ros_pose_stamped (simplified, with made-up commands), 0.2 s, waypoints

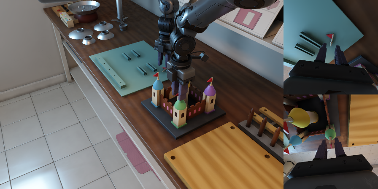R 303 -106 170, 0 0 -100, 37 -93 0, 27. L 344 296 55, -8 -8 -99, 73 -68 0, 29. Base. Camera 67 -816 748, 11 78 -61, 98 -17 -4
right_pose: {position: {x: 0.3027, y: -0.1057, z: 0.1704}, orientation: {x: -0.982, y: -0.188, z: 0.000, w: 0.001}}
right_gripper: {position: 0.0269}
left_pose: {position: {x: 0.3443, y: 0.2963, z: 0.0553}, orientation: {x: 0.915, y: 0.399, z: -0.054, w: 0.022}}
left_gripper: {position: 0.0294}
base: {forward: 0.0000, left: 0.0000, turn_left: 0.000}

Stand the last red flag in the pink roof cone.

right_pose: {position: {x: 0.3029, y: -0.1058, z: 0.1706}, orientation: {x: -0.982, y: -0.187, z: 0.000, w: 0.001}}
right_gripper: {position: 0.0274}
left_pose: {position: {x: 0.3443, y: 0.2963, z: 0.0493}, orientation: {x: 0.920, y: 0.389, z: -0.055, w: 0.023}}
base: {forward: -0.0001, left: 0.0000, turn_left: 0.000}
